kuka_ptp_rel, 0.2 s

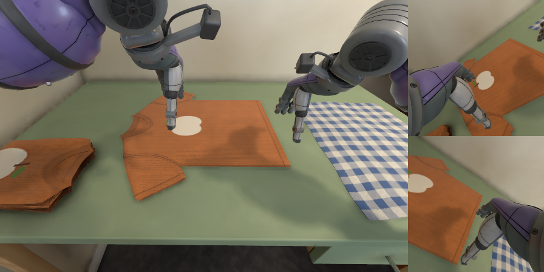R joints 120 55 -67 112 65 -85 56, 577 -199 888, -2 6 -100, 100 -3 -2, 96, tips 15 -12 123, 21 106 124, 4 106 125, -13 107 122. L joints 135 33 -74 111 66 -98 73, 549 59 945, 0 0 -100, -100 0 0, 96, tips 15 12 123, 21 -106 124, 4 -106 125, -13 -107 122. Torso joints 242. Base. Head 0 39. Camera 220 0 1134, 78 0 -63, 0 -100 0

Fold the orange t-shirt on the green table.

R: PTP_REL {A1 2.99, A2 -2.36, A3 -3.14, A4 -0.64, A5 -1.25, A6 -0.82, A7 0.50}
L: PTP_REL {A1 0.08, A2 -0.02, A3 0.05, A4 -0.04, A5 0.06, A6 -0.05, A7 -0.03}
